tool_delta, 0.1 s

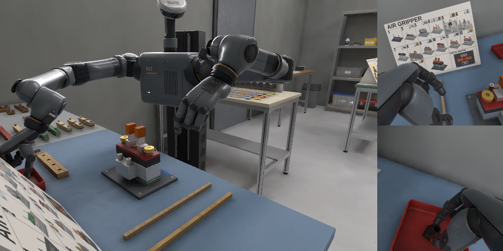R -471 339 597, 10 98 -17, -88 0 -47, 5, tips 16 32 124, 25 61 125, 6 45 64, -14 43 57. L -3 184 562, -30 93 23, 52 -5 86, 20, tips 17 -21 124, 26 -71 125, 6 -44 75, -13 -40 67. Base. Camera 375, 0 30 95, 100 0 0

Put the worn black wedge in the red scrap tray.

R501500491500500500505t500495500i500506500m500499504r500499504 L500500500500500500499t500500500i500500500m500500500r500500499 B500500500
